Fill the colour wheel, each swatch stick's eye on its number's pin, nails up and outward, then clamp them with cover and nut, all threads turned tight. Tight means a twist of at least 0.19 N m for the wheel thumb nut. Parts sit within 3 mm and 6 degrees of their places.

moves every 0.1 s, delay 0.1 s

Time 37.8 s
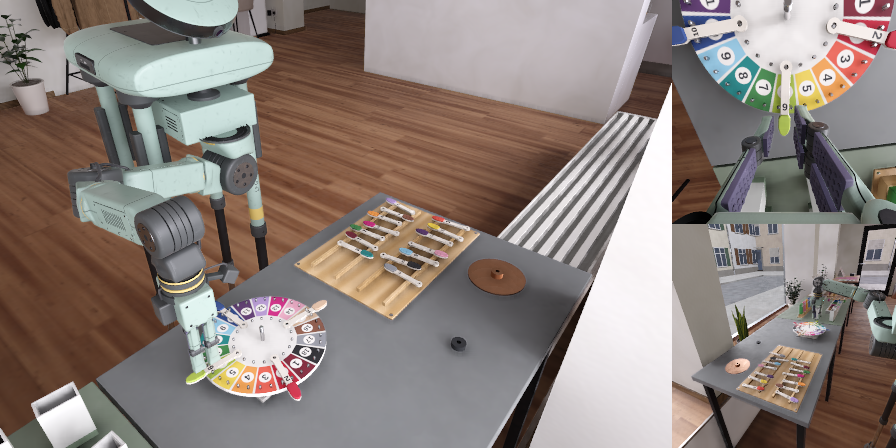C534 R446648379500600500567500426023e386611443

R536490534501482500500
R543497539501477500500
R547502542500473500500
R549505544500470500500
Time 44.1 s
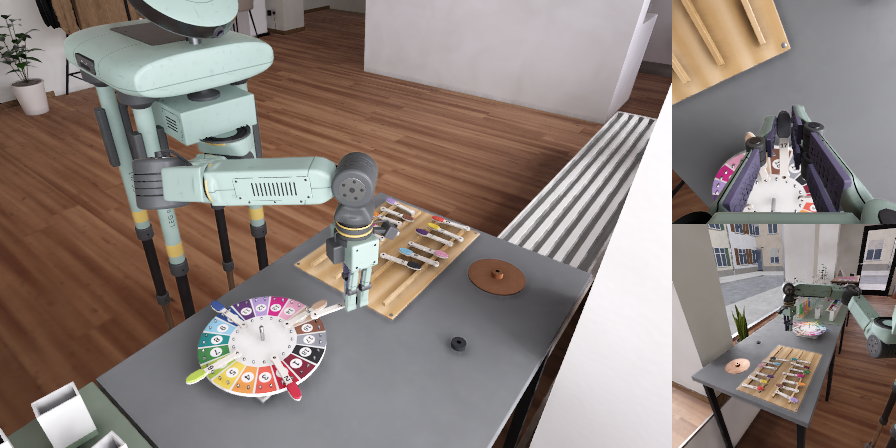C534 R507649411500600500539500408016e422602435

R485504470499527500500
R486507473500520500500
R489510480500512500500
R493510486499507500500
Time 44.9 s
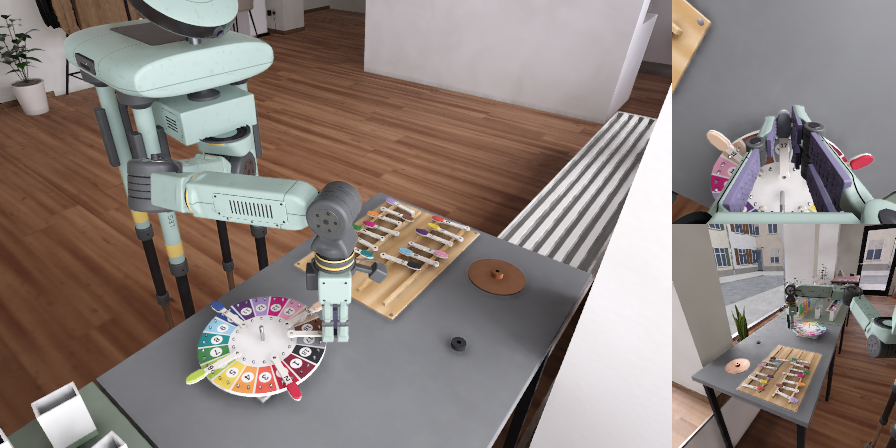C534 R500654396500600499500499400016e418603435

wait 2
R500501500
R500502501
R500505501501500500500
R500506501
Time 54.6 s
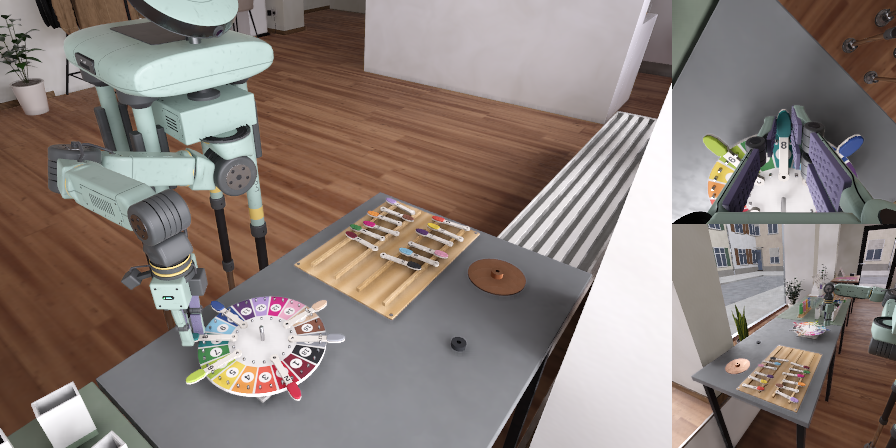C534 R434657397500600500500500600016e369607459

R500502500500501500507
hold
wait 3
R500498500
R500496500
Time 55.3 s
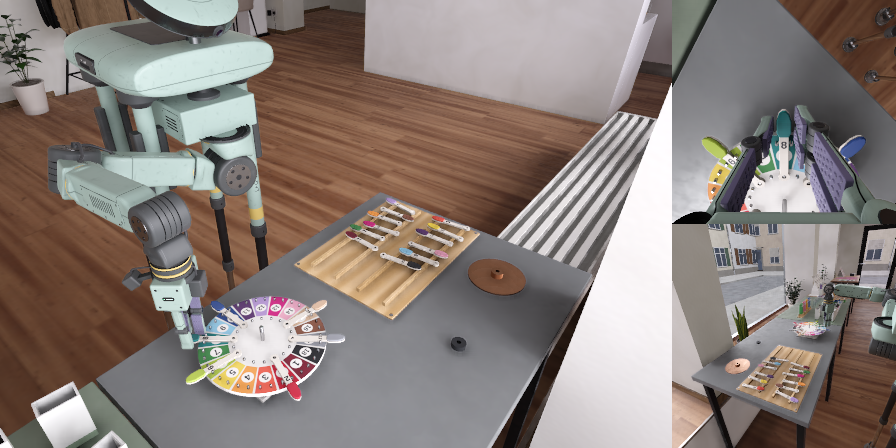C534 R434658397500600500501500600023e369607459

R501492500
R502489501500499500500
R506486504500497500500
R513485507500495500500
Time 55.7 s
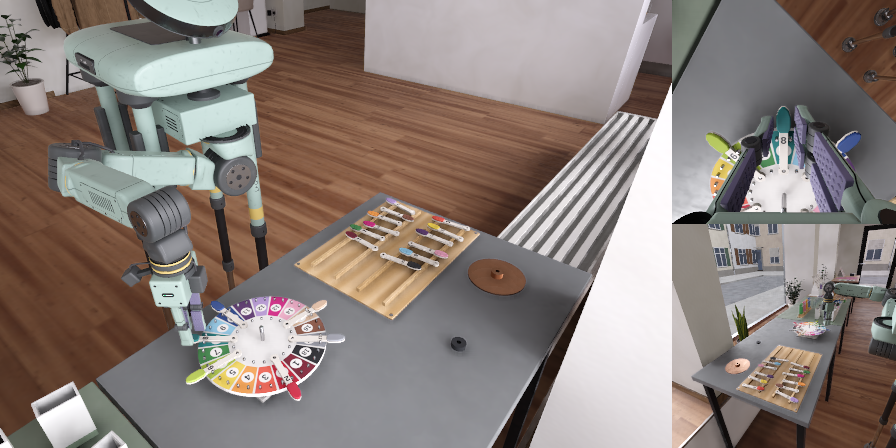C534 R435654397500600500500500600023e370605459

R524486513500489500500
R534489519500482500500
R543494525500474501500
R550498528500467500500e520503481
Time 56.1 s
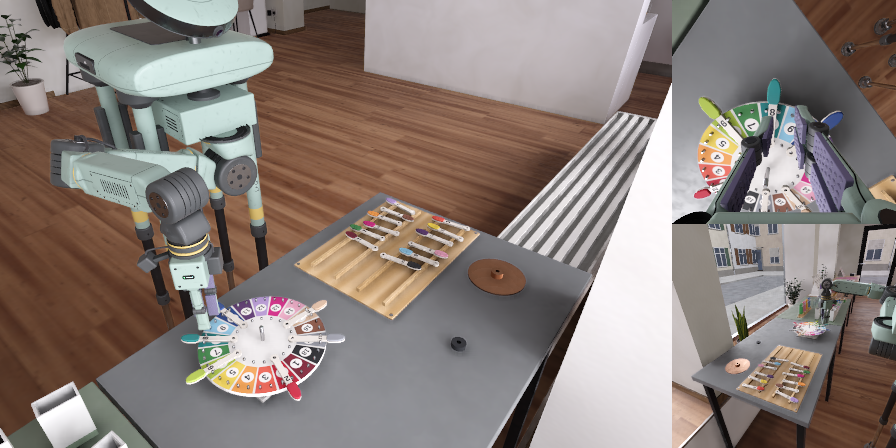C534 R446649403500600500481500598023e375603456

R554502530500462500500e524507477
R557504531500459500500e529508474
R557504532500458500500e534508473
R557504532501458499500e537508474
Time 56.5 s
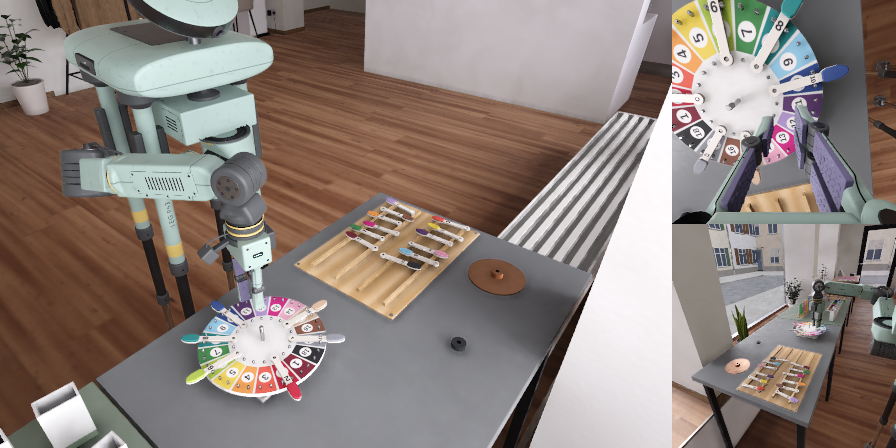C534 R468650416499600499433500574023e386605446

R557505532501457499500e542507475
R557505532500458500500e546506477
R556504531500459500500e550507479
R557504532501458499500
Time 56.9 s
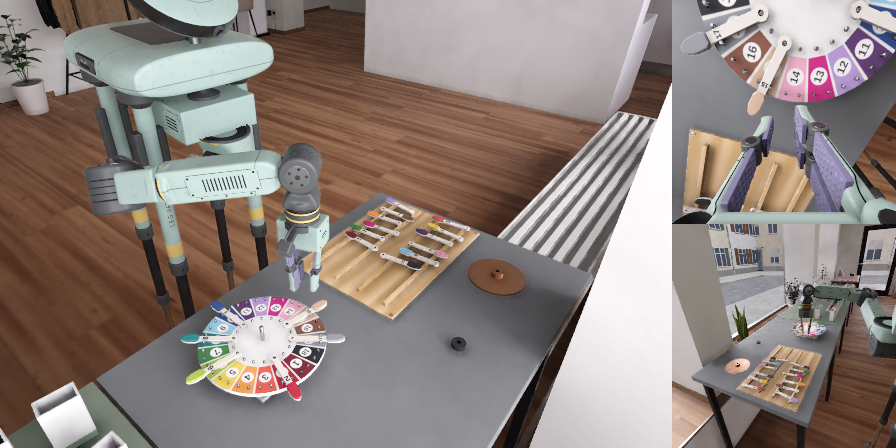C534 R488651427499600500405500530023e400607438

R557504532501458499500
R555505531500459499500
R557504532500458499500
R555505531500459499500
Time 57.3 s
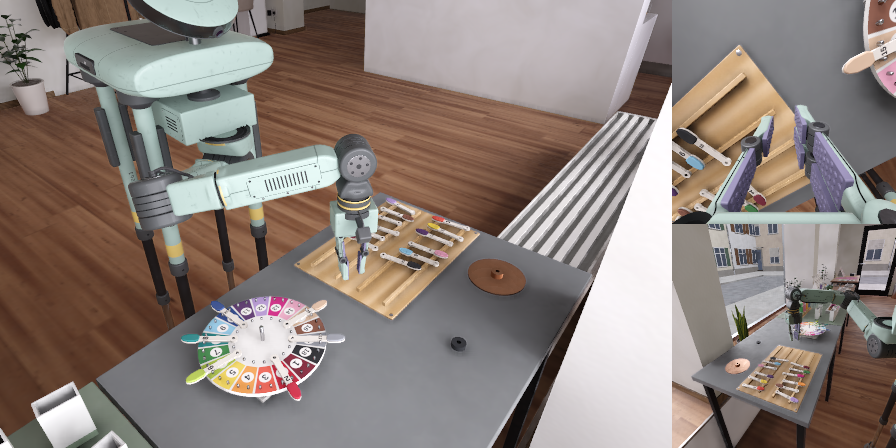C534 R512653440500600500404500470023e424610432

R554506530500462500500
R550507528500467499500
R544509524500475499500
R535510519500483499500
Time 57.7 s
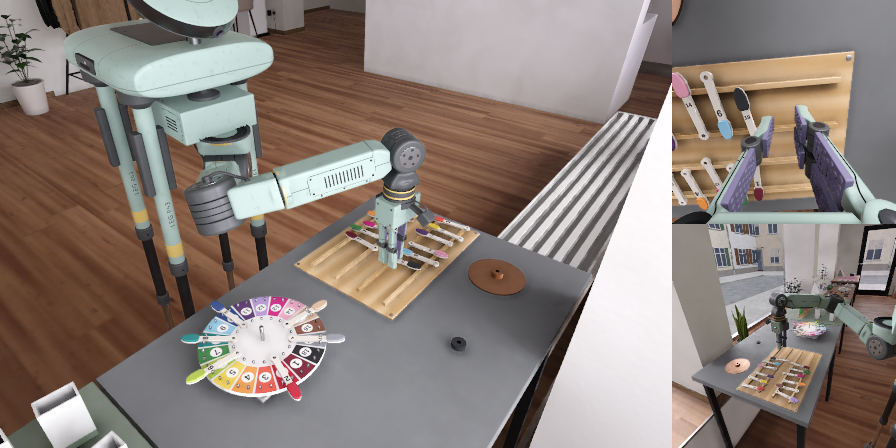C534 R534655453499600500434500425023e448612432

R525511514500490499500e526509505
R516511509500495499500e515510502
R507508503
R502504501
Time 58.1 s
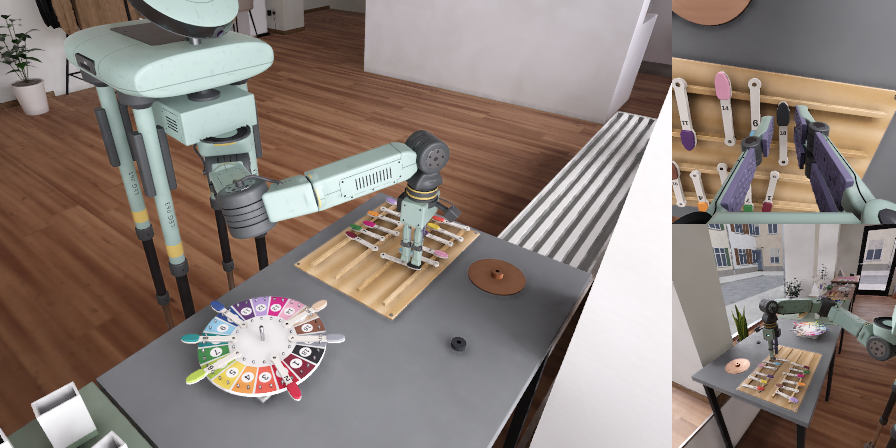C534 R545660459500600500447500415023e460615434

R500502500500500500500
hold
hold
hold
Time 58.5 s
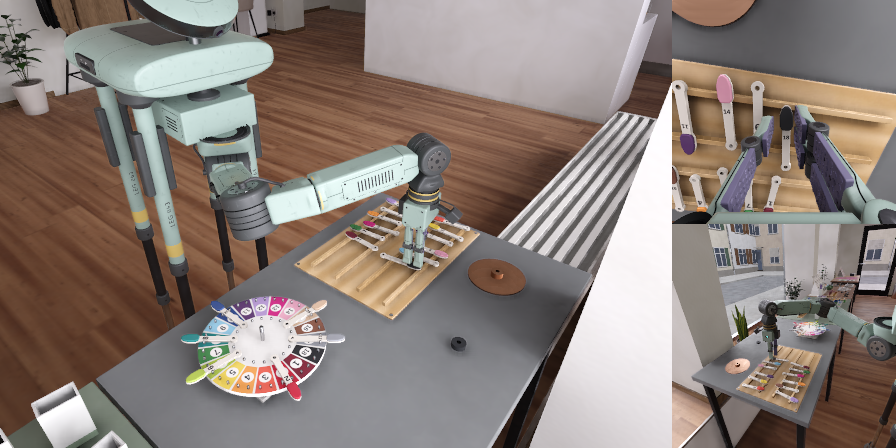C534 R545661460500600500448500415023e460616434

R499502499
R499503499
R499506499
R499507499
R499508499
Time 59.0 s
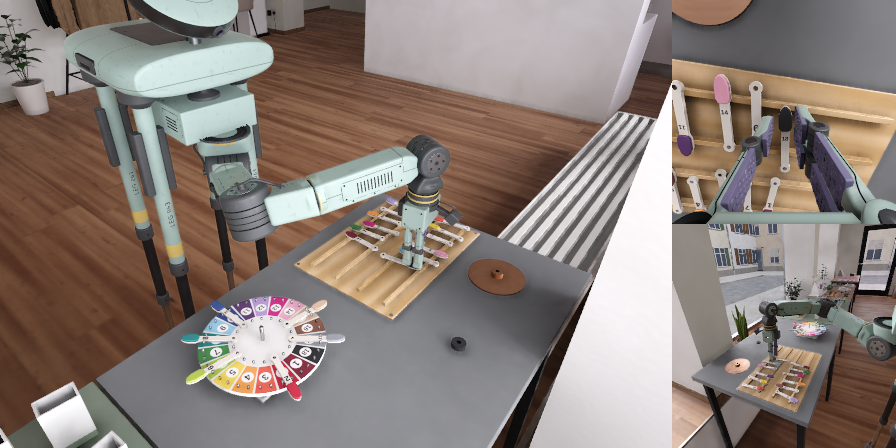C534 R545662459500600500448500415023e460617434

R499508499
R499506500
R500504500
hold
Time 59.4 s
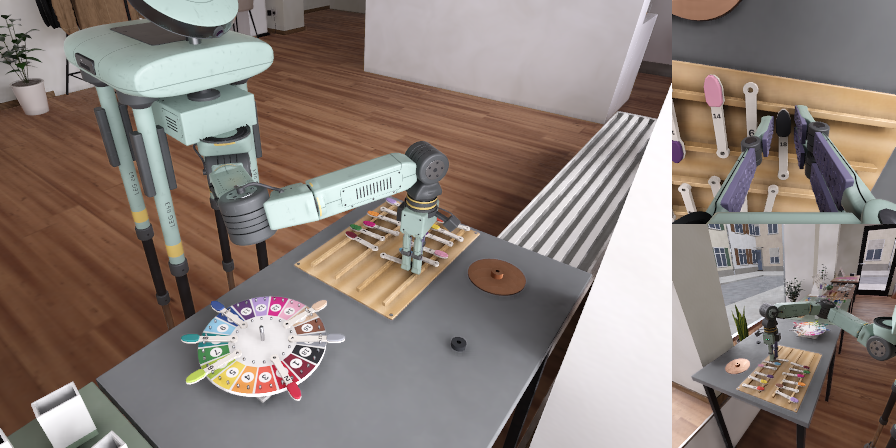C534 R545665459500600500448500415023e459618434

hold
R500500500500500499489
hold
R500500500500500500500
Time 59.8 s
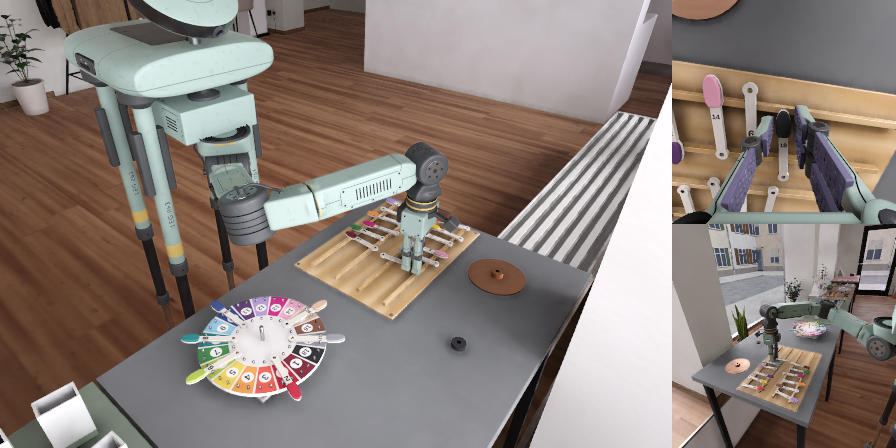C534 R545666459500600500448500415023e459618433

hold
hold
hold
R500498500
R500496500
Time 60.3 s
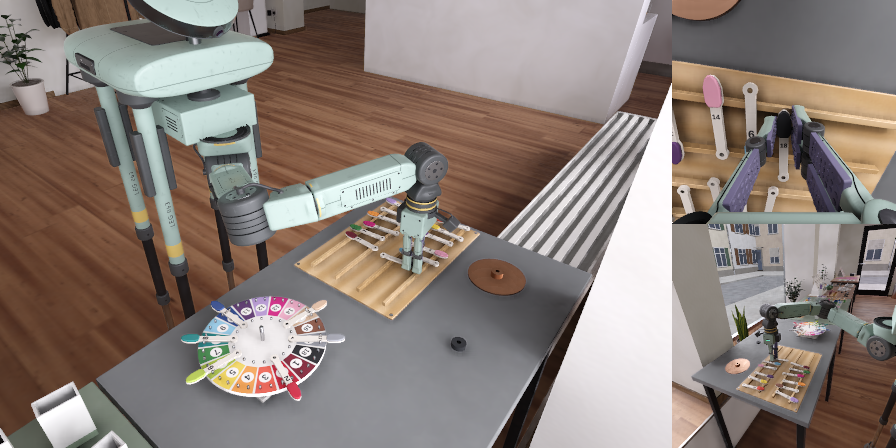C534 R545666459500600500448500415017e459618433

R500493500
R499490499
R496487495
R492484489
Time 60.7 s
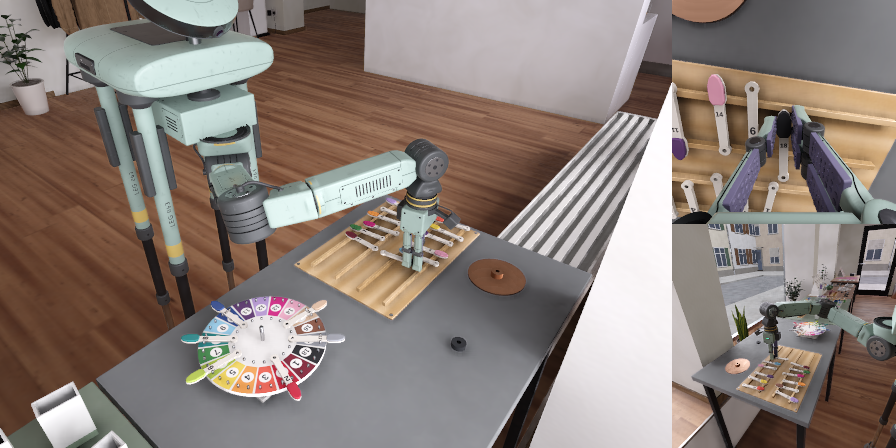C534 R545663459500600500448500415016e459617434

R486484478500499500500
R481486469500498500500
R474488458500497500500e469487496
R469490452500496501500e463486497
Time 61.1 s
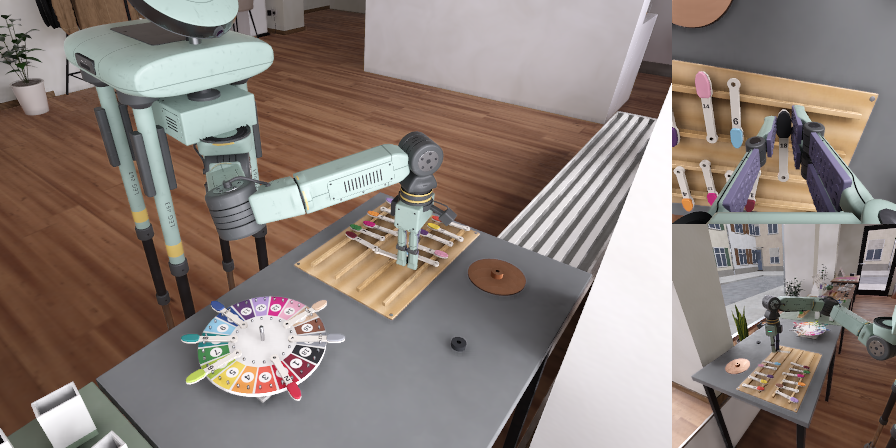C534 R540657451501600500449500414016e453615432

R466490447500495500500
R465492445500495500500
R464493443500495500500
R463493443499495501500
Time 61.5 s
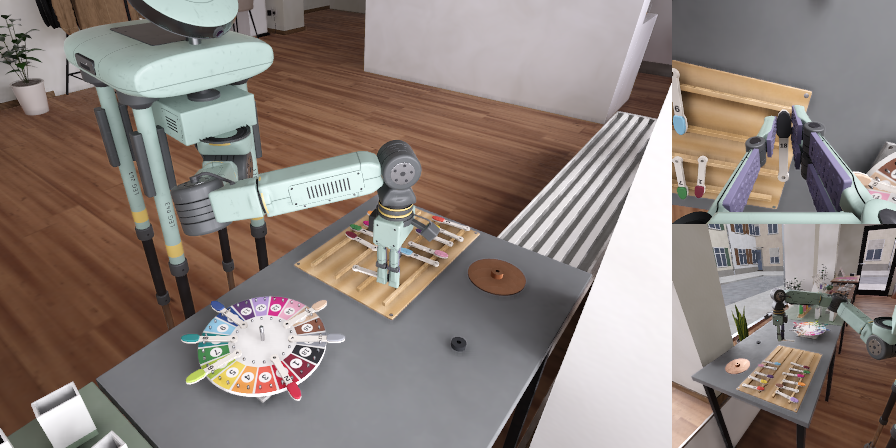C534 R524653427501600500455501411016e434612431

R464493443499494501500
R464494444499494501500e479494502
R466496447500495500500e481490504
R469498451499496500500
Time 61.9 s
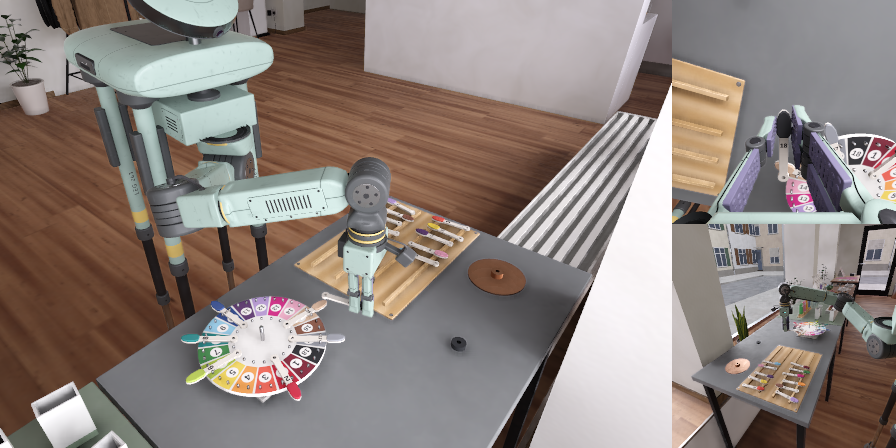C534 R512650407500600500462500408016e427612431

R474503458499497500500
R479508466
R486510478
R492510487
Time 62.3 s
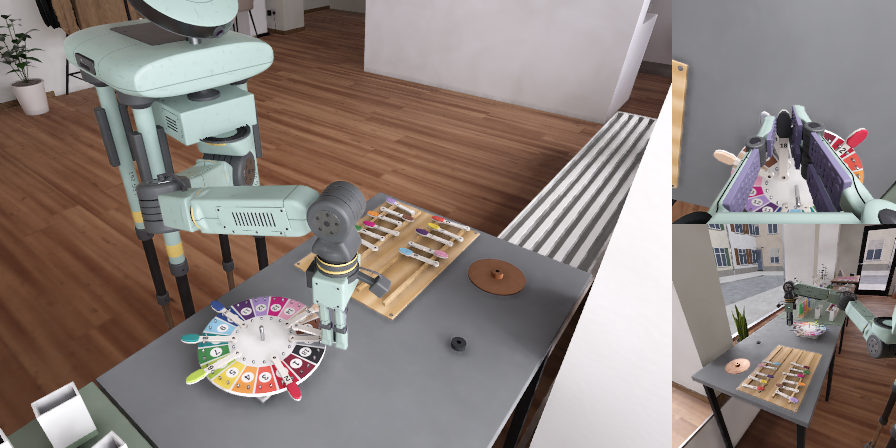C534 R500651389500600500466501406016e423611431

R496508494
R499505498500499500500
hold
hold
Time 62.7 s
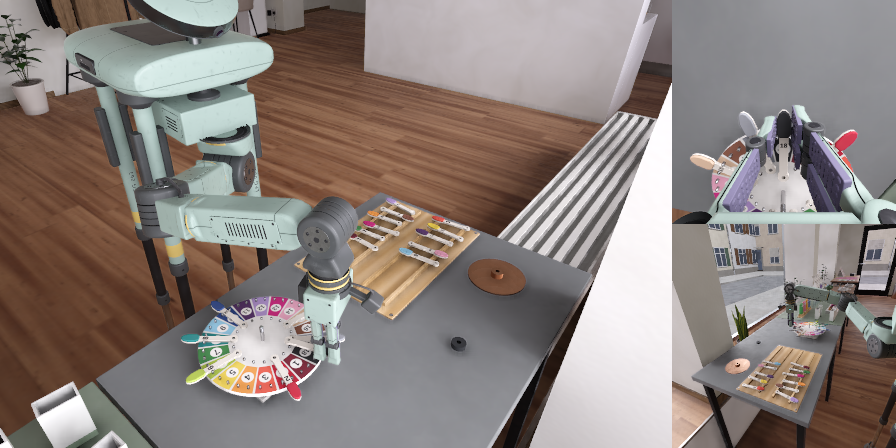C534 R498654385500600500467500406016e422613431

R500500500
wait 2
R500501500
R500502501
R500504501
R500506501
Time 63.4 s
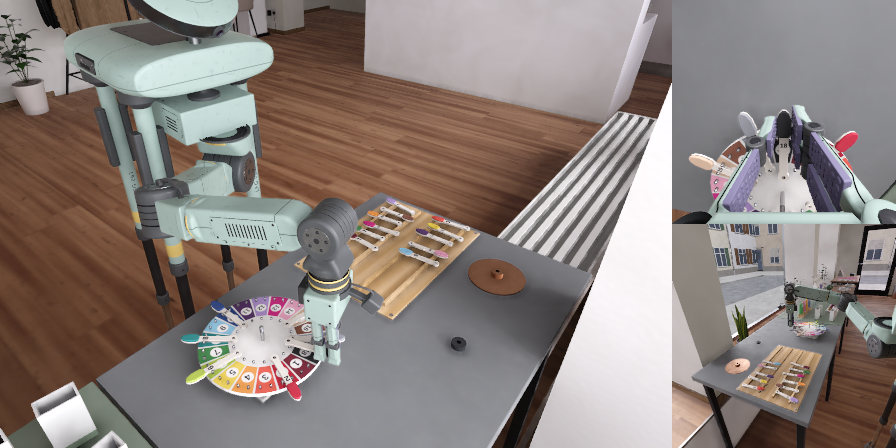C534 R498655386500600500467500406016e422613431

R500507500
R500506500
R500504500
R500503500500500500510
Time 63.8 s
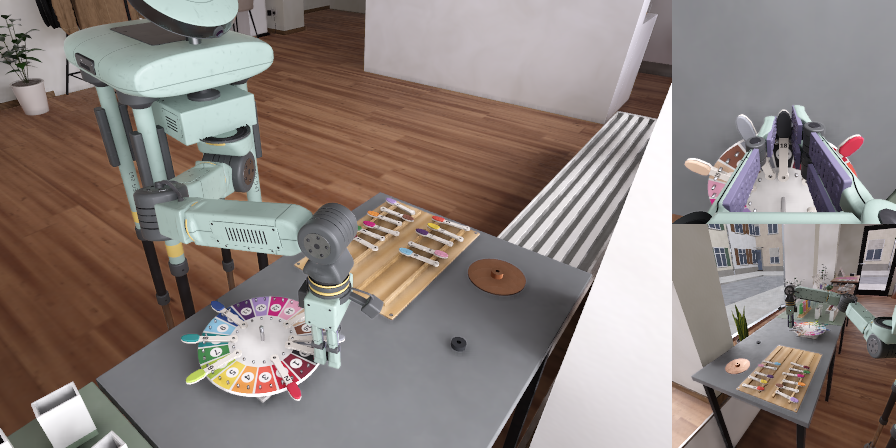C534 R498657386500600500467500406016e421614430

R500502500500500500506
hold
hold
hold
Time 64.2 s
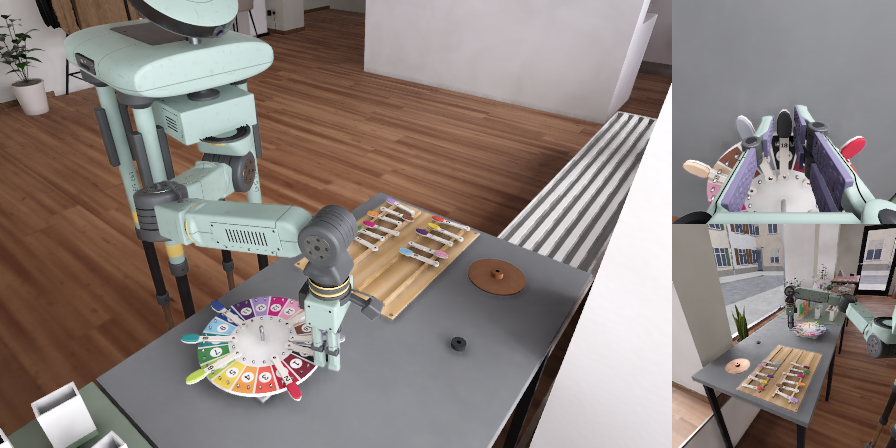C534 R498658386500600500466500406022e421615430

hold
R500499500
R500496500
R500492500
R501488502500499500500
R501486508500497500500
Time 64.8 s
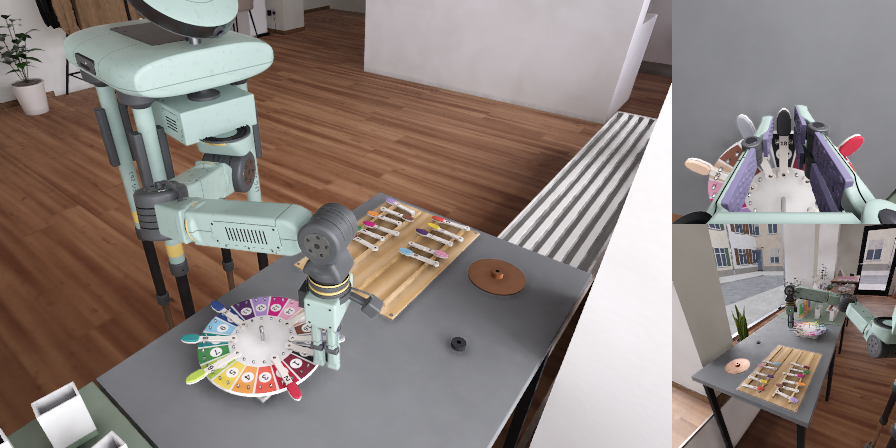C534 R498656386500600500467500406023e422613431

R502484515500493500500
R503486526500486500500
R504489536500479500500
R505494544500471500500
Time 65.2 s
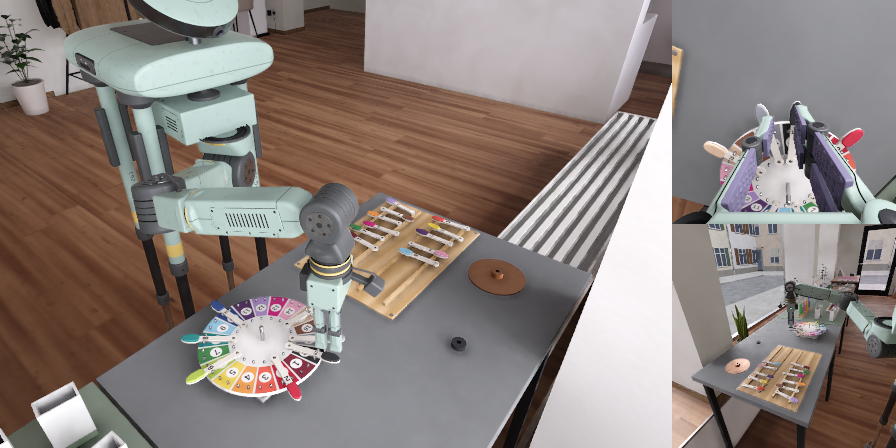C534 R499650392500600500476500403023e420611432

R505498547500465500500
R506502550501460500500e492501501
R506504551501458500500e492495503
R506505552501457501500e495496502
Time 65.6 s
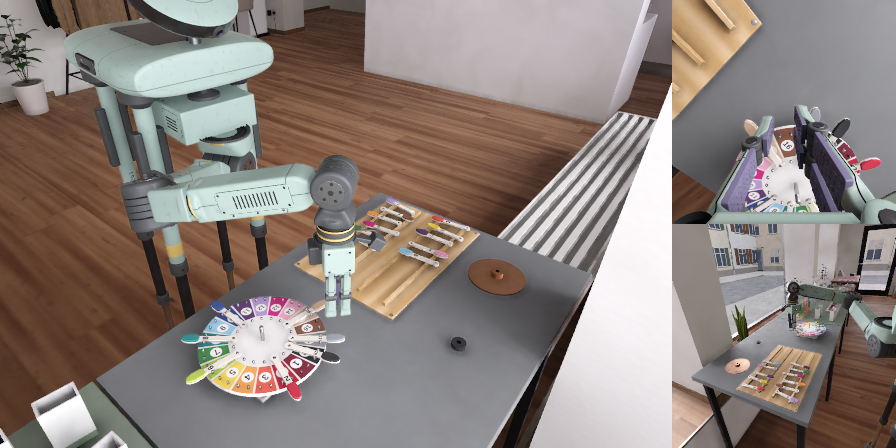C534 R501649410500600499523499403023e416611432

R505504552501456501500e500502499
R506505551501456500500
R506505550501457500500e504501499
R506505552501456500500e507494501
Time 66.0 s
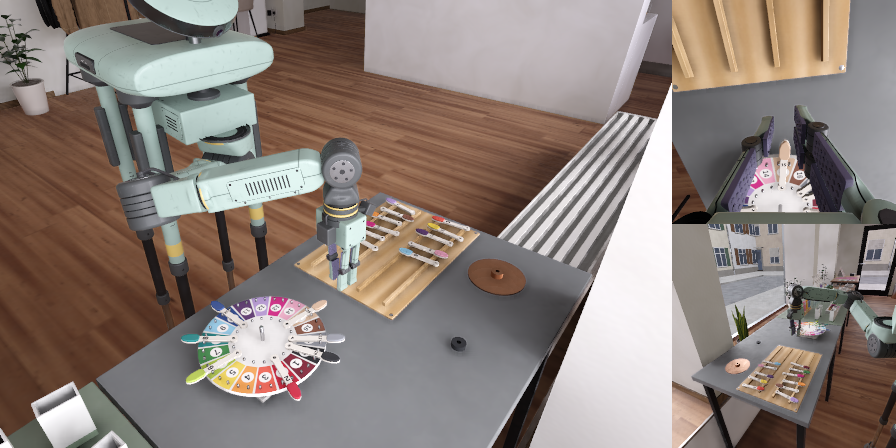C534 R503651431500600499574499433023e415611432

R506504552501456500500e511496500
R506504551501457500500e516505496
R506504551501456500500
R506504551501457500500
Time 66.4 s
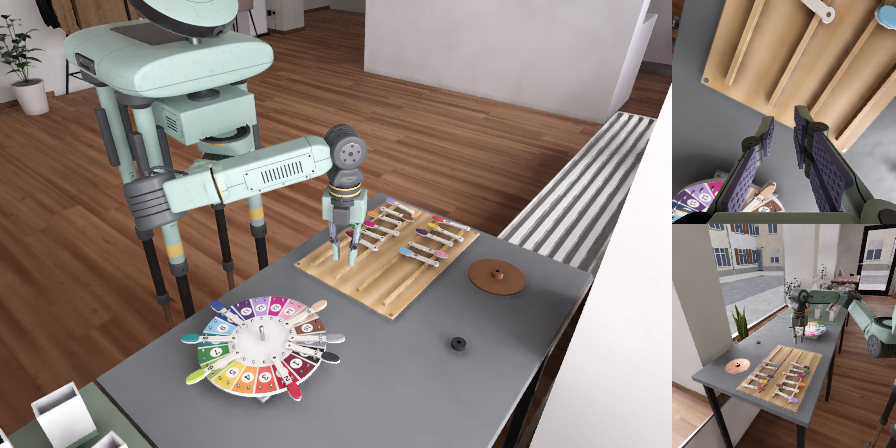C534 R505653455500600499600500496023e421611431

R506505550501458501500e526500498
R506506549500461501500e524490501
R505506547500466500500e527493502
R504508544501473500500e528500500
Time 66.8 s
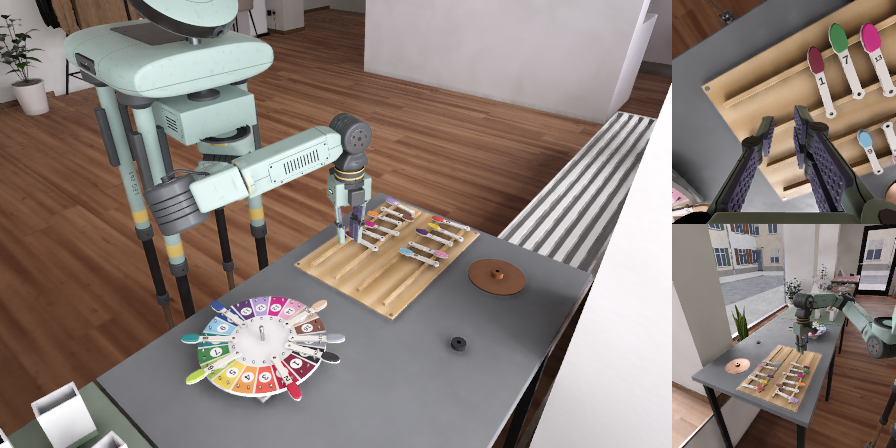C534 R507655473500600499589501546023e429610431

R504511536501481500500
R504512528501488500500
R503511518501494500500
R501508509501498500500
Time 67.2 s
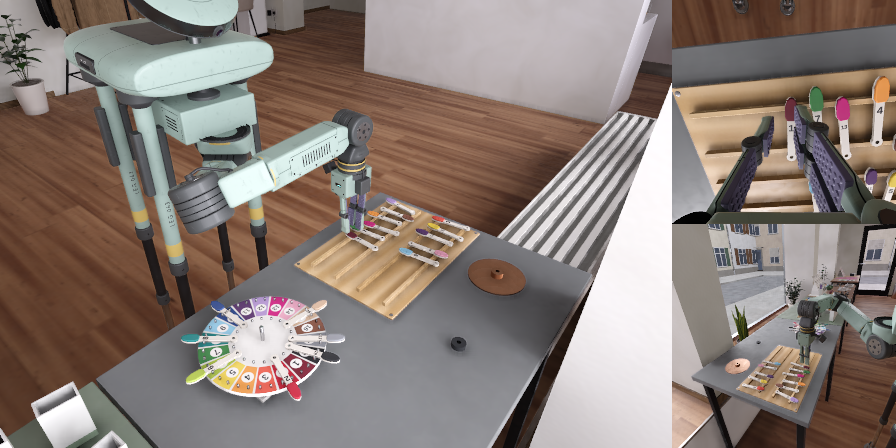C534 R509659488500600499570501571023e440610431

R500505503
hold
hold
hold
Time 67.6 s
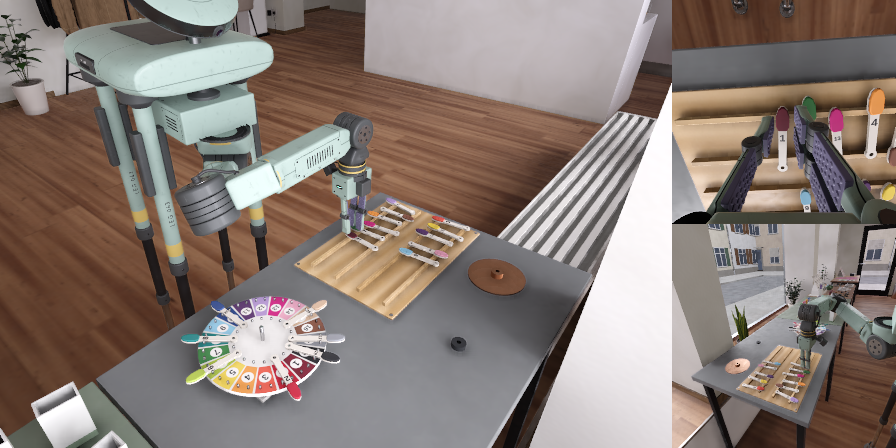C534 R509661491500600500569500572023e442611431

R500501499
R500503499
R499506498
R499507498
R499508498
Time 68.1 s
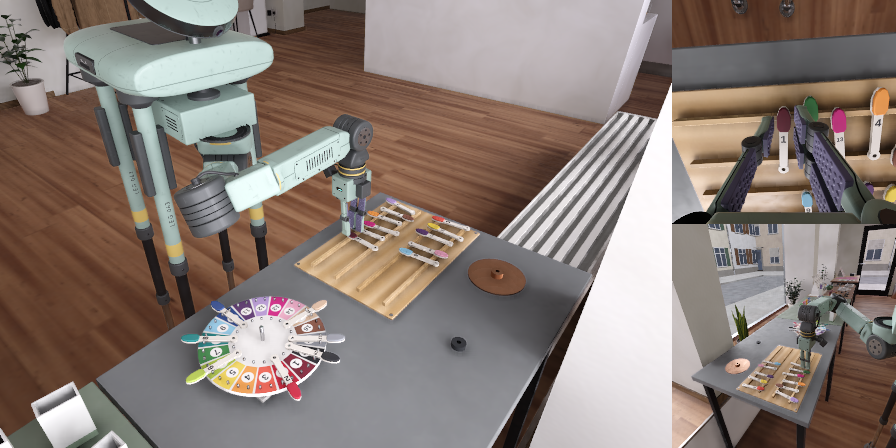C534 R509663490500600500569500572023e441612431

R500508499
R500506499
R500504500500500500489
R501502501
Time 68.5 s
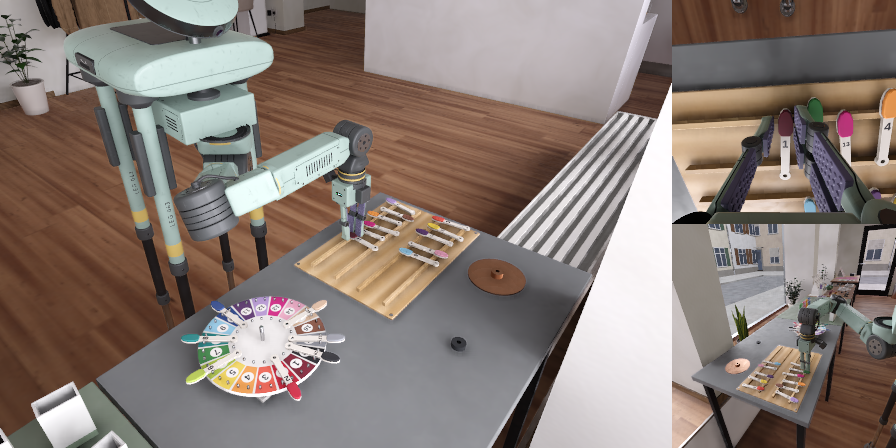C534 R509665490500600500569500572023e441614431

hold
hold
hold
hold
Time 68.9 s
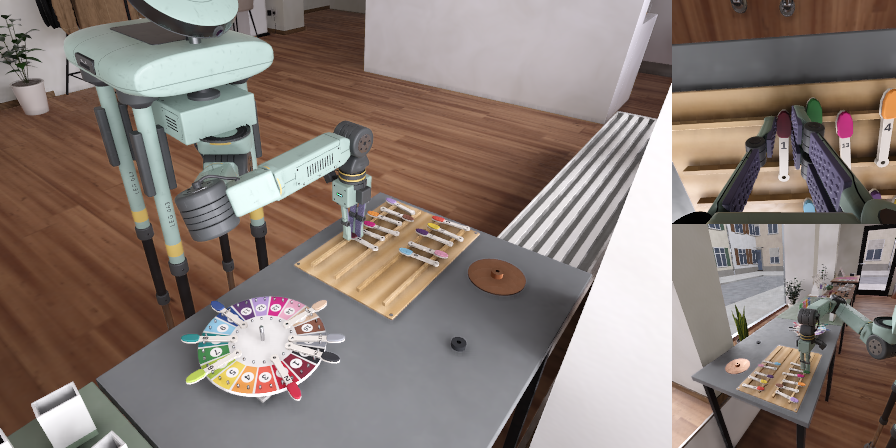C534 R509666490500600500569500572016e441614431

hold
R500498500
R500496500
R500493500
R500490499
R499486494500502500500
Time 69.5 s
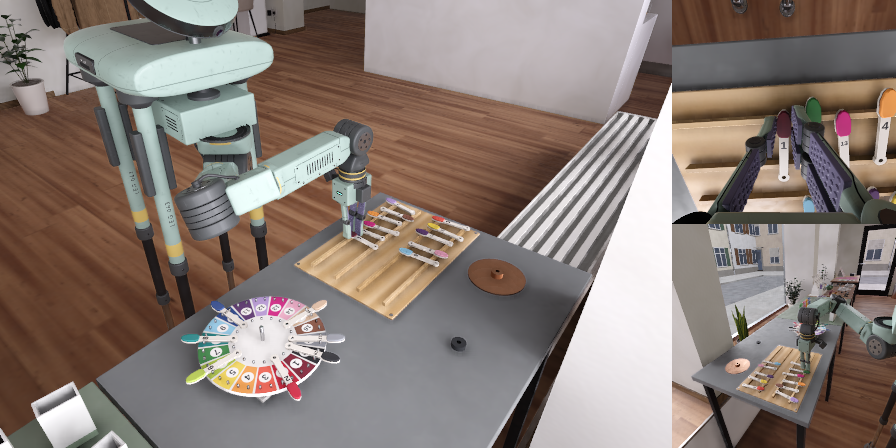C534 R509664490500600500569500572016e441613431

R498485488500505500500
R497485478500511500500
R496486469500518500500
R494489461500525500500
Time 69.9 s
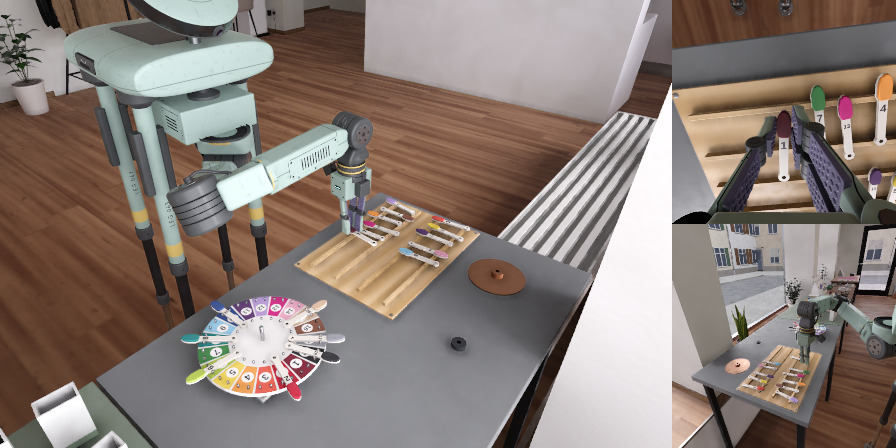C534 R509658485500600500574500567016e437611431

R493491456499531500500
R493494454499536500500
R493495453499539500500
R493496453500541500500
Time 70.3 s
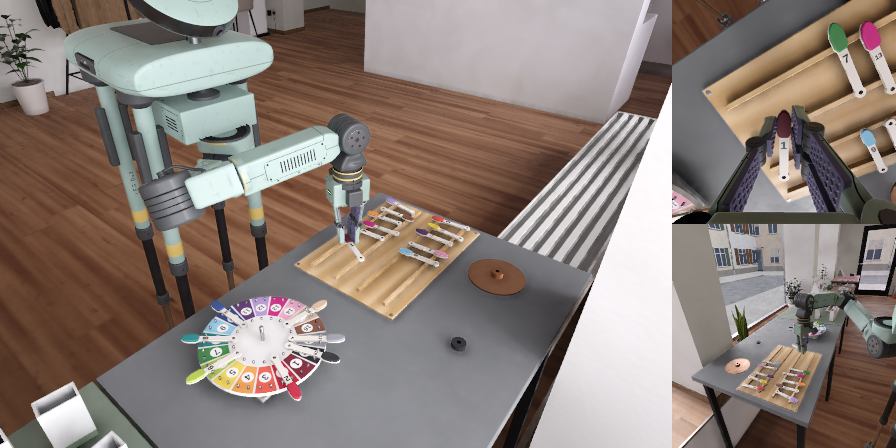C534 R506654468500600500595500531016e424609432

R492495453500542500500
R492496454499540500500e480487509
R493495452499541500500e484486509
R493495453499541500500e488487508
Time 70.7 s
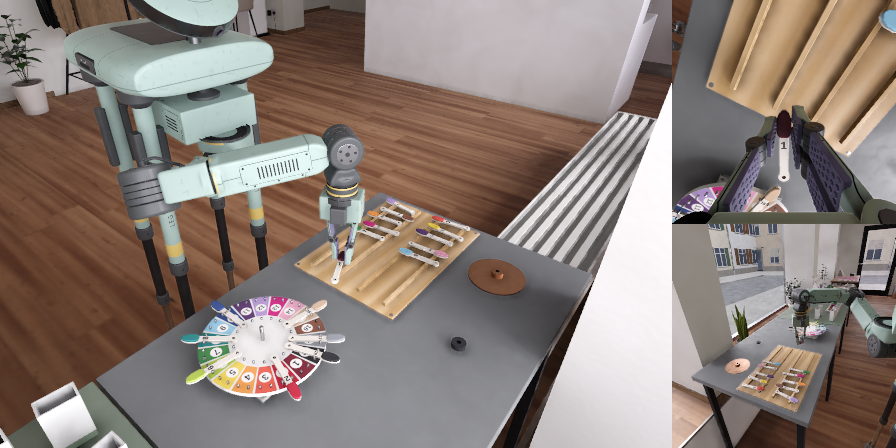C534 R503653449500600500596500473016e414605435

R493495452500541500500
R493496453499540500500e495503500
R493496454499540500500e499506498
R493496453499542500500e501502499
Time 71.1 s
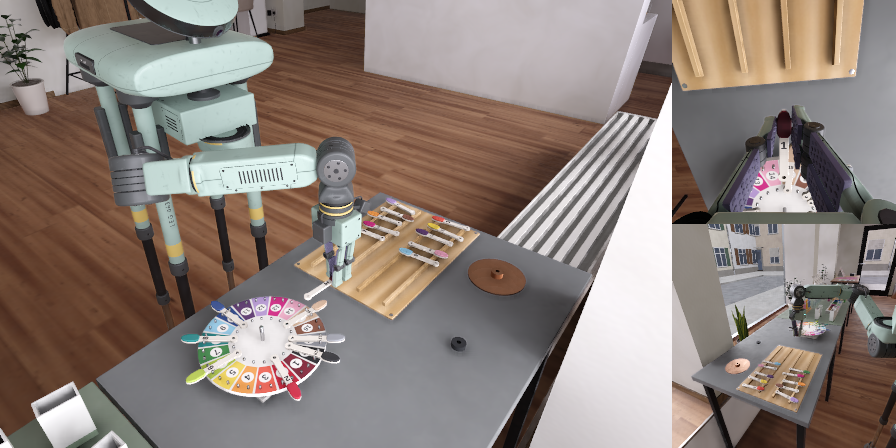C534 R500651429500600500566500425016e411602437

R493495452499542500500e503496501
R493496454499540500500e506492502
R493496453500540500500
R494496453500540500500
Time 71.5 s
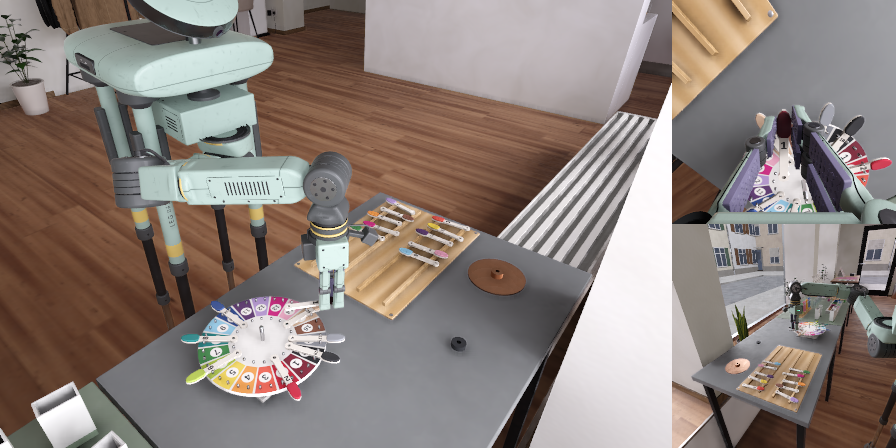C534 R497649409500600500512500401016e412601437

R494497453499540500500
R494500456499535500500
R494503458499530500500
R495508462499523500500
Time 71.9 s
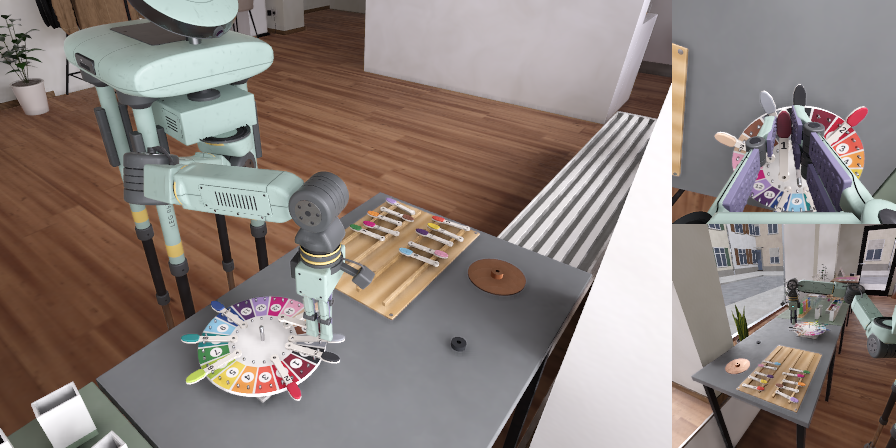C534 R494648391500600501459501409016e418600436

R496512469499515500500
R497513478499509500500
R498512486
R500508493499501500500
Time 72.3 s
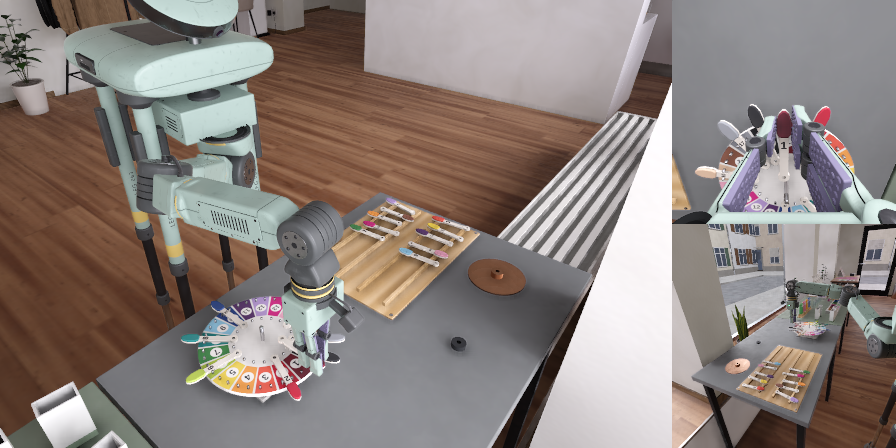C534 R492652377500600500437501422016e423604434

R500505498
hold
R500501500
hold
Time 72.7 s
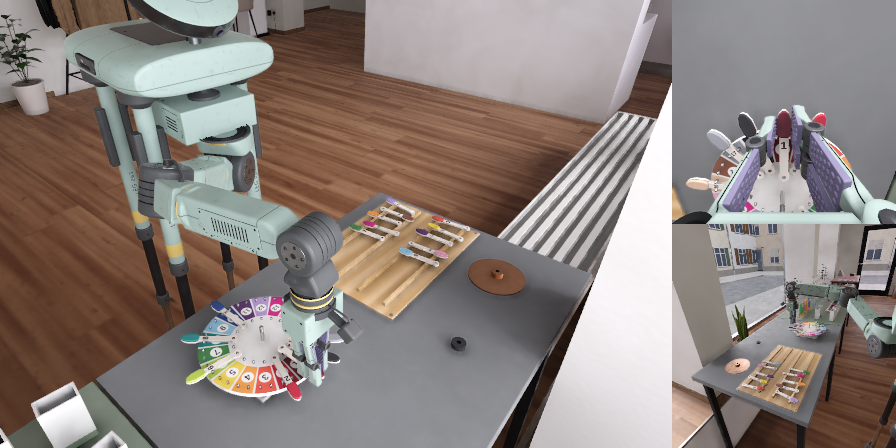C534 R492654375500600500436500423016e423605433

hold
R500501501
R500503501
R501505501
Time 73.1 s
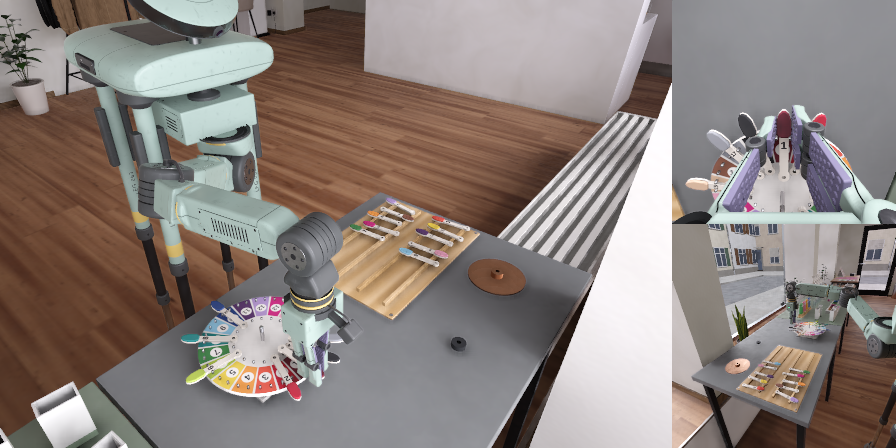C534 R492654375500600500436500423016e423605433

R501506501501501500500
R501507501
R500507500
R500505500
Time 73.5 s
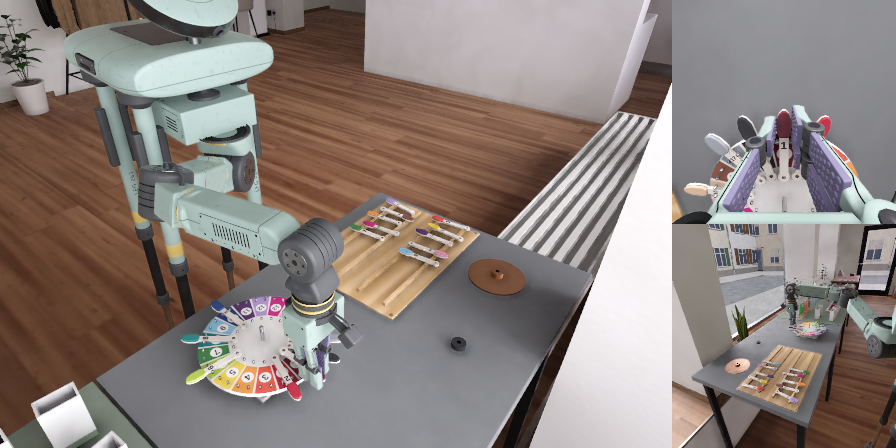C534 R493657376500600500435501424016e423606433

R500503500500500500510
R500501500500500500506
hold
hold
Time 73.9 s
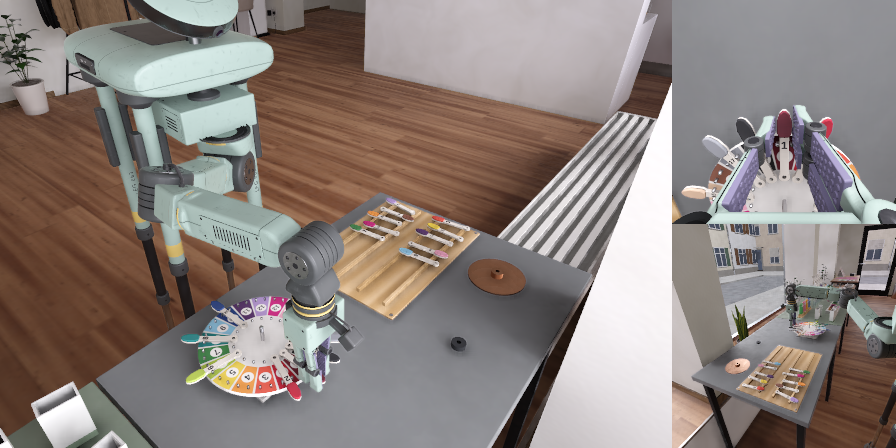C534 R493658376500600501436501424022e423607433

hold
hold
R500499500
R500497500
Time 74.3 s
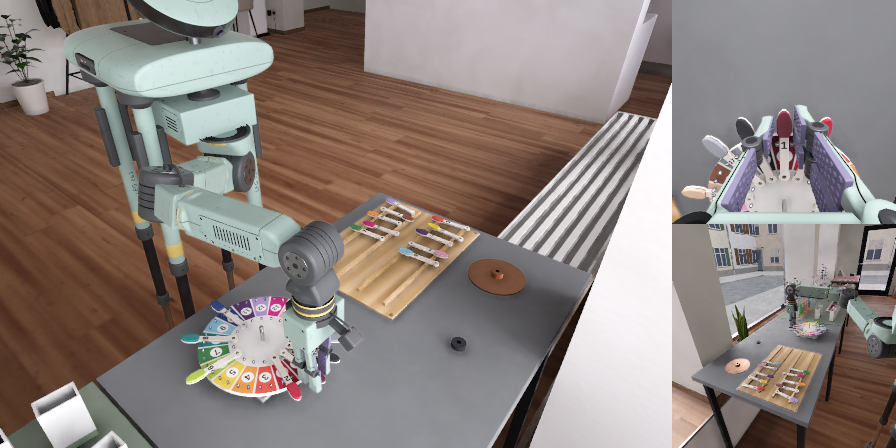C534 R493658376500600501435500424022e423607433

R500493500
R501489502
R504485507
R508484515500499500500
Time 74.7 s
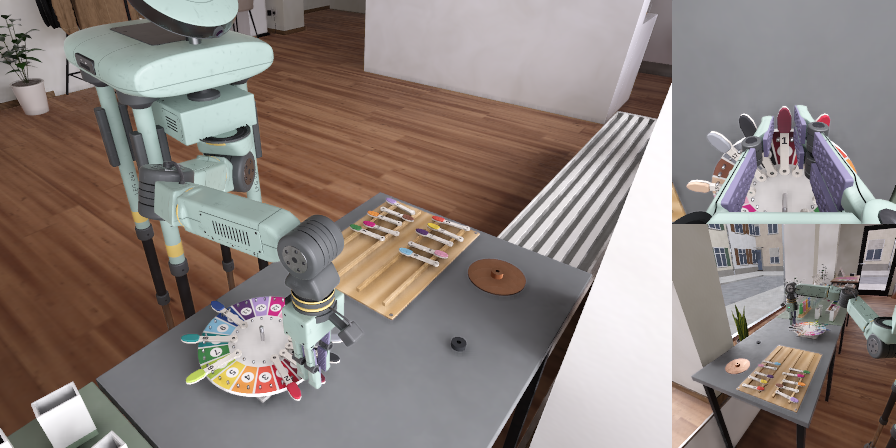C534 R493655376500600501435501424023e423605433

R514486527
R519489538500499500500
R524494548e497493503
R528499555500499500500e499502499
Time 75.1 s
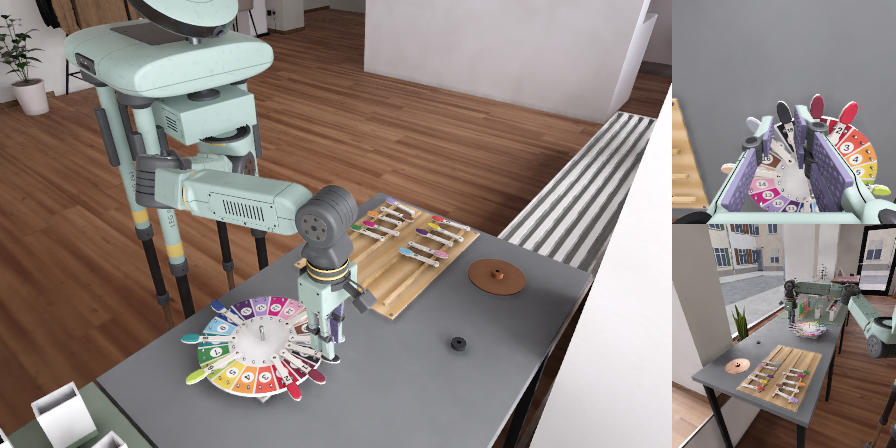C534 R499649388500600500436500423023e422601435

R531503559500498500500
R532505562501498500500e509501499
R533505564501498500500e515508495
R532506564501498500500e520508495
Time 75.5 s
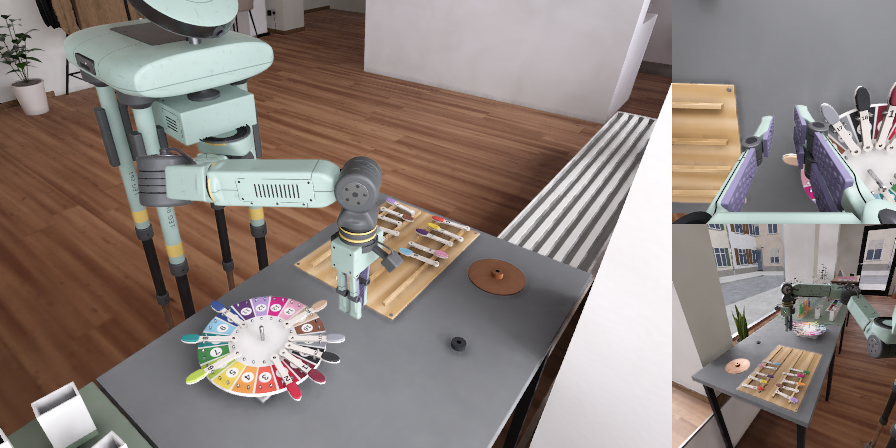C534 R511650413500600499438500421023e423601435

R533506563501498500500e524502498
R532505562501498500500
R532505561500498500500e533506499
R531506561500498500500e538510499
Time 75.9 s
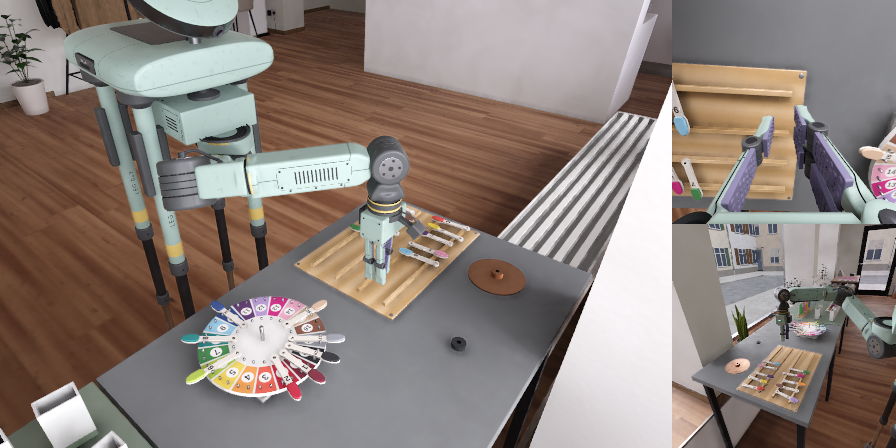C534 R524653439500600500440499420023e433602434

R531507560501498499500e539507502
R528507556e537500506
R524509548501499500500
R521511540500499500500
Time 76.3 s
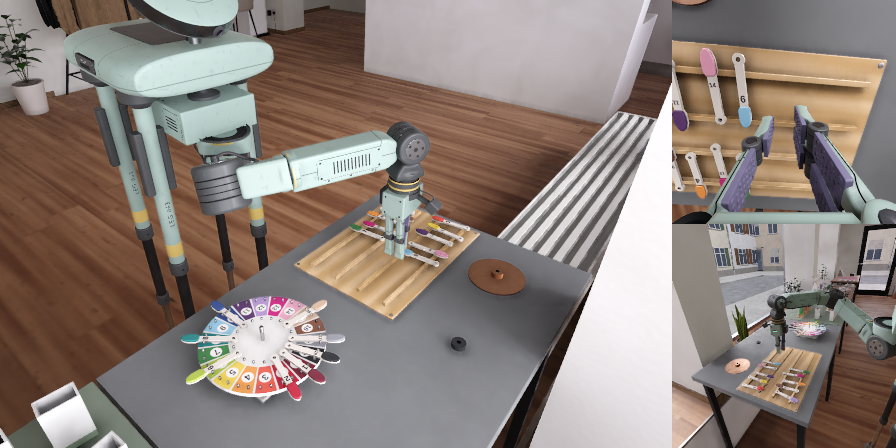C534 R536656463500600500442500418023e448604435

R514512527
R508511517
R504508508
R502505503
